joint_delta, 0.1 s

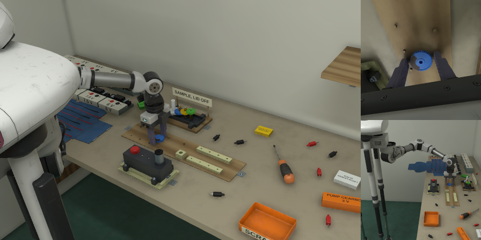R joints -49 96 107 94 84 73 55, 775 35 22, -1 -1 -100, 99 -14 -1, 52. Torso joints 644. Camera -229 -677 892, 72 44 -55, 49 -87 -6

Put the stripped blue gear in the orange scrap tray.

R500500500500500500500495
